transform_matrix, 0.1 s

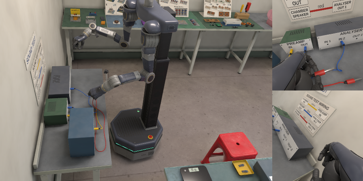R 501 -311 173, 37 23 -90, 77 47 43, 13, tips 17 28 106, 17 67 108, 7 44 74, -10 40 66, -22 39 60. L 447 208 87, -1 -45 -89, -100 -4 4, 1, tips 17 -35 106, 18 -58 108, 6 -45 63, -10 -43 56, -22 -41 51. Base. Camera 672 1513 1198, -30 -72 -62, -95 31 9
right matrix: -0.520 0.770 0.370 0.501 0.854 0.467 0.229 -0.311 0.003 0.435 -0.901 0.173; gripper: 0.013; thumb: 0.017 0.028 0.106; index: 0.017 0.067 0.108; middle: 0.007 0.044 0.074; ring: -0.010 0.040 0.066; little: -0.022 0.039 0.060
left matrix: 0.055 -0.998 -0.013 0.447 -0.891 -0.043 -0.453 0.208 0.452 0.037 -0.891 0.087; gripper: 0.001; thumb: 0.017 -0.035 0.106; index: 0.018 -0.058 0.108; middle: 0.006 -0.045 0.063; ring: -0.010 -0.043 0.056; little: -0.022 -0.041 0.051
base: 0.000 0.000 0.000

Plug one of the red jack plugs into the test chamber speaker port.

right matrix: -0.520 0.770 0.370 0.501 0.854 0.467 0.228 -0.311 0.003 0.434 -0.901 0.173; thumb: 0.017 0.027 0.107; index: 0.018 0.067 0.108; ring: -0.010 0.040 0.065
left matrix: 0.201 -0.979 0.044 0.451 -0.866 -0.198 -0.458 0.246 0.457 0.054 -0.888 0.095; gripper: 0.000; thumb: 0.018 -0.043 0.102; index: 0.020 -0.050 0.104; middle: 0.006 -0.045 0.062; little: -0.022 -0.042 0.052
